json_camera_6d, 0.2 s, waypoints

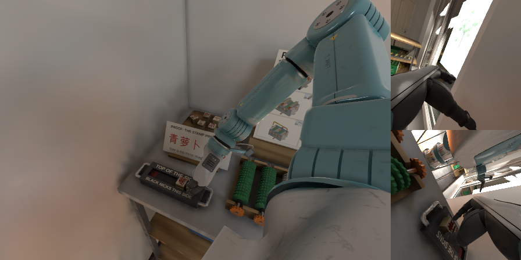R -7 164 562, -41 55 73, -43 59 -68, 23, tips 15 20 124, 16 71 125, 7 44 64. L -412 437 205, -82 -3 58, 54 -42 73, 96, tips 15 12 123, 21 -106 124, 4 -106 125. Base. Head -50 41. Camera 548, 0 -76 -65
{"right": {"position": [-0.007, 0.164, 0.562], "rotation": [0.803, 0.596, 0.001, -0.434, 0.586, -0.684], "gripper": 0.023, "thumb": [0.015, 0.020, 0.124], "index": [0.016, 0.071, 0.125], "middle": [0.007, 0.044, 0.064]}, "left": {"position": [-0.412, 0.437, 0.205], "rotation": [-0.220, -0.906, -0.363, 0.535, -0.423, 0.731], "gripper": 0.096, "thumb": [0.015, 0.012, 0.123], "index": [0.021, -0.106, 0.124], "middle": [0.004, -0.106, 0.125]}, "base": [0.000, 0.000, 0.000], "head": [-0.880, 0.709]}

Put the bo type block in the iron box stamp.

{"right": {"position": [-0.005, 0.137, 0.543], "rotation": [0.795, 0.607, -0.007, -0.453, 0.586, -0.671], "gripper": 0.029, "thumb": [0.015, 0.017, 0.124], "index": [0.015, 0.076, 0.125], "middle": [0.006, 0.044, 0.070]}, "left": {"position": [-0.412, 0.437, 0.204], "rotation": [-0.220, -0.905, -0.363, 0.536, -0.423, 0.731], "gripper": 0.096, "thumb": [0.015, 0.012, 0.123], "index": [0.021, -0.106, 0.124], "middle": [0.004, -0.106, 0.125]}, "base": [0.000, 0.000, 0.000], "head": [-0.879, 0.709]}
